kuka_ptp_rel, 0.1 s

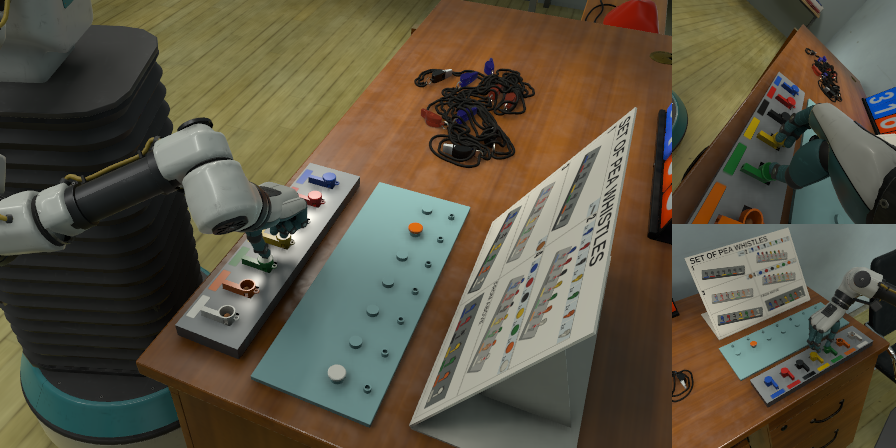R joints 11 47 111 85 -82 -49, 430 -286 59, 4 13 -99, 35 93 13, 28, tips 15 25 125, 23 68 125, 6 68 125, -10 40 66, -21 39 60. Torso joints 281. Camera 570 -971 701, -5 75 -66, 100 7 0

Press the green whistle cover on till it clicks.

PTP_REL {A1 2.06, A2 -2.89, A3 -0.96, A4 -3.01, A5 -2.17, A6 1.19}
GRIP(31.1)
